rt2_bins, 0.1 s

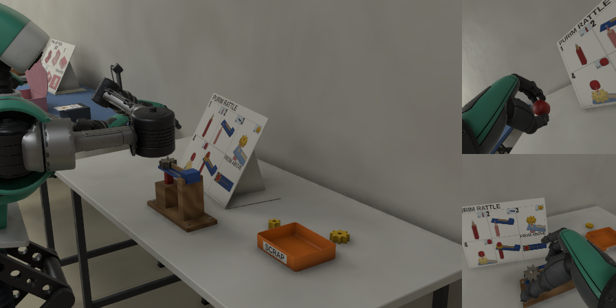R 482 182 1023, 31 57 -76, 90 -43 5, 72, tips 15 -12 123, 16 106 124, 6 44 74, -10 40 66, -21 39 60. L 489 491 913, 58 36 -73, -62 -38 -68, 24, tips 15 -27 124, 25 -66 126, 6 -67 125, -10 -43 56, -22 -42 51. Base. Camera -16 -1459 1484, 38 87 -31, 91 -41 -2

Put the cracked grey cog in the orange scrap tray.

0 127 125 125 128 130 121 63 128 128 128 128 128 128 128 128 128 128 128 128 128 128 128 128 128 128 128 128 128 231 128 128 128 128 128 128 128 128 128 128 128 128 128 128 128 128 128 128
